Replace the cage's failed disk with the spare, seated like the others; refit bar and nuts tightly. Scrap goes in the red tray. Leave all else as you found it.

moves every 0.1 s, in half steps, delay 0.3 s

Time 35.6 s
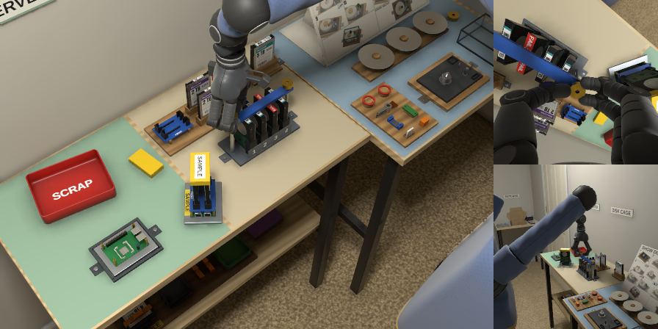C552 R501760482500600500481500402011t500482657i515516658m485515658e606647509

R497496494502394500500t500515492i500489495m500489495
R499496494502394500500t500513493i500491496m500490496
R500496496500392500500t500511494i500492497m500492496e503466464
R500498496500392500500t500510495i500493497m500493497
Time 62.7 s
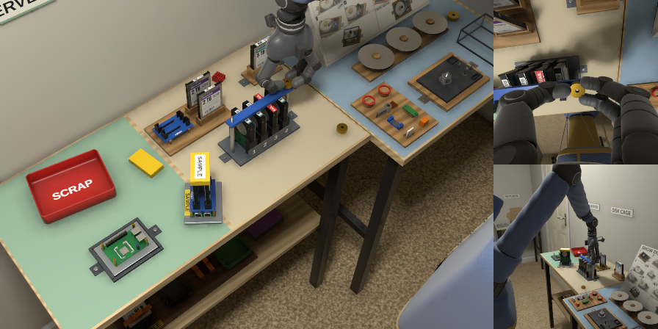C552 R532760507500600500575500566012t500481658i515516659m485516659e634620498

R500498500500394500500t500504498i500497499m500497499
R500498500500394500500t500499500i500501500m500501500
R500498500500448500500t500498500i500502500m500502500e501508514
R498500498500534500500t500498500i500503500m500503500e526550600
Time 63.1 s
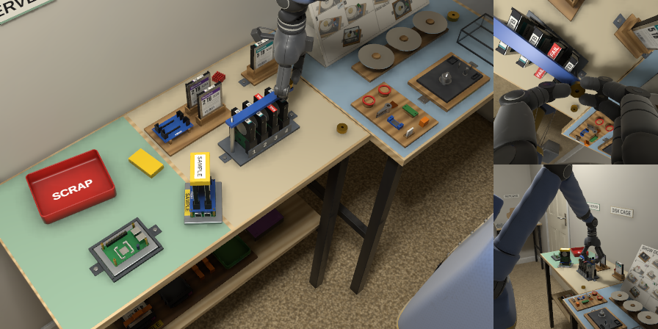C552 R533760507500600500506500600013t500481658i515516659m485516659e631615488

R498500500498592502500t500497500i500504500m500504500e534586651
R500500500500610500500t500497500e524580622
R500498498500608500500
R497496494502604500500t500499499
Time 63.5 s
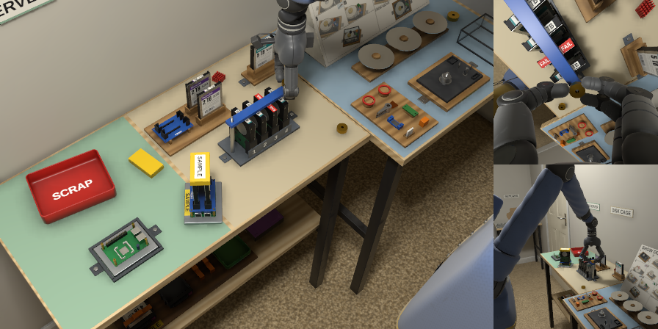C552 R532760508500600500513500599020t500477658i515519660m485520659e635622503

R497496494500602500500t500500499i500501500
R498498498500602500500t500501500i500501500m500501500e497532532
R498500500500602500500t500501501i500501500
R500498498500600500500i500501500
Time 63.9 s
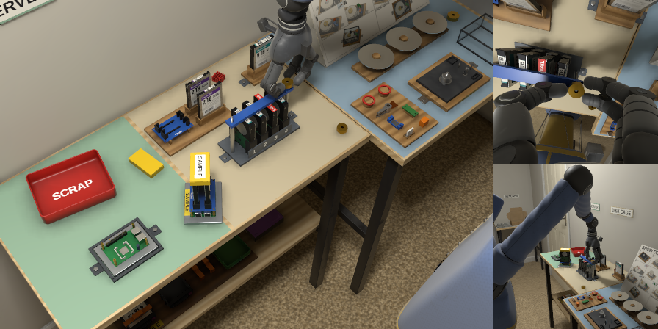C552 R532760507499600500579500562024t500475658i515522660m485522659e637632515

R500498498500602500500e499532528
R500498500500604500500
R500498498500600500500
R500498498500598500500e496526522
